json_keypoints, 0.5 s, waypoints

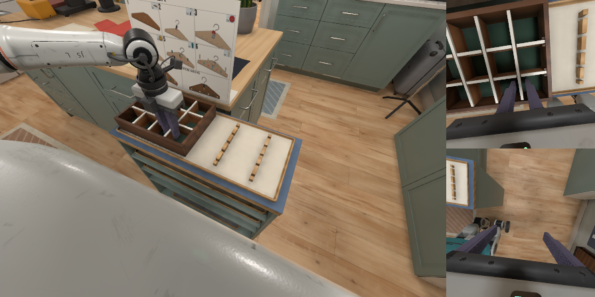R 320 -377 320, 0 0 -100, 0 -100 0, 128. L 395 346 45, 0 0 -100, 0 -100 0, 26. Base. Head 26 54. Camera 136 32 461, 53 26 -81, 43 -90 0
{"right": {"points": [319.8, -377.2, 440.2, 319.7, -303.1, 320.2, 319.8, -451.1, 320.1]}, "left": {"points": [394.5, 346.0, 165.5, 394.5, 323.3, 45.4, 394.7, 369.5, 45.6]}, "base": [0.0, 0.0, 0.000], "head": [0.450, 0.941]}

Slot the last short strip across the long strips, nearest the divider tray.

{"right": {"points": [319.8, -377.2, 440.4, 319.7, -303.1, 320.4, 319.8, -451.1, 320.4]}, "left": {"points": [379.6, 354.3, 247.0, 380.0, 331.3, 127.0, 380.1, 377.6, 127.1]}, "base": [0.1, 0.0, 0.000], "head": [0.447, 0.940]}
